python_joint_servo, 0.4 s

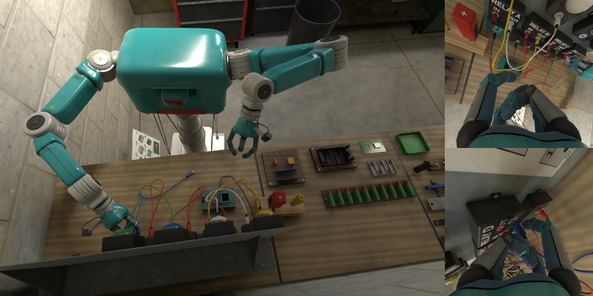R joints 82 46 -66 78 -96 49 51, 652 -102 1044, 51 49 -70, -85 15 -51, 0, tips 0 22 80, 17 0 123, 0 -7 98, -17 0 123. L joints 126 90 -93 129 -81 66 50, 424 249 1194, 58 -17 -80, 76 -24 60, 0, tips 0 -22 80, 15 0 123, 0 8 98, -15 0 123. Torso joints 440. Base. Camera 712 187 1860, -42 1 -91, 0 100 1
right.servo_j([1.428, 0.796, -1.157, 1.370, -1.667, 0.853, 0.891])
right.gripper.move(0.000)
right.move_thumb(0.000, 0.022, 0.080)
right.move_index(0.017, 0.000, 0.123)
right.move_middle(0.000, -0.007, 0.098)
right.move_ring(-0.017, 0.000, 0.123)
left.servo_j([2.205, 1.569, -1.615, 2.248, -1.417, 1.159, 0.874])
left.gripper.move(0.000)
left.move_thumb(0.000, -0.022, 0.080)
left.move_index(0.015, 0.000, 0.123)
left.move_middle(0.000, 0.008, 0.098)
left.move_ring(-0.015, 0.000, 0.123)
torso.move(0.440)
base.move(0.000, 0.000, 0.000)

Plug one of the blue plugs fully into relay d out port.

right.servo_j([1.448, 0.835, -1.201, 1.458, -1.730, 0.829, 1.017])
right.move_thumb(0.000, 0.024, 0.085)
right.move_index(0.017, 0.000, 0.124)
right.move_middle(0.000, -0.016, 0.087)
left.servo_j([2.213, 1.569, -1.610, 2.239, -1.405, 1.168, 0.867])
left.move_thumb(0.000, -0.023, 0.085)
left.move_middle(0.000, 0.017, 0.087)
torso.move(0.436)
